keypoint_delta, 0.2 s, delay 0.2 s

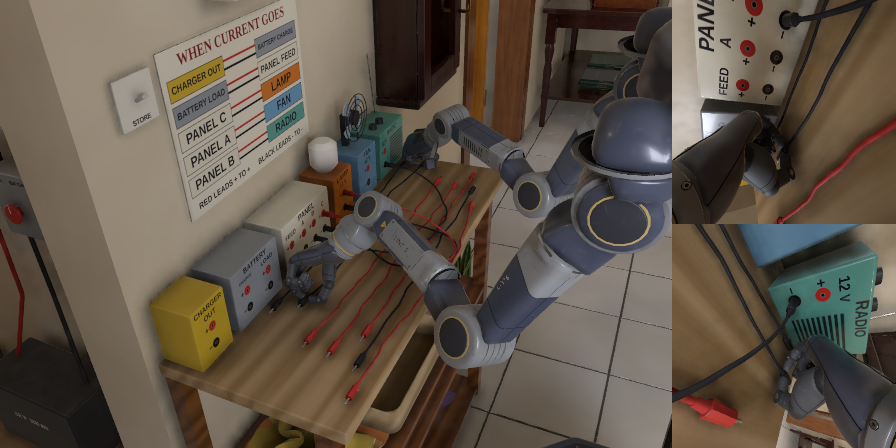R 178 757 1502, 27 84 47, -86 0 50, 2, tips 17 35 106, 18 60 108, 6 44 74, -10 40 66, -22 39 59. L -118 757 947, -31 84 -45, 82 1 -57, 2, tips 18 -34 106, 18 -59 108, 7 -43 74, -10 -40 66, -22 -40 59. Base. Camera 757, -4 52 85, 100 7 0

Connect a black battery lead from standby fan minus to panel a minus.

R501495500496499503504499498t503517488i504482488m500500497r500500497l501500497 L501496500497500501504500496t502482488i504518488m500500496r500500496l501500497 B500500500
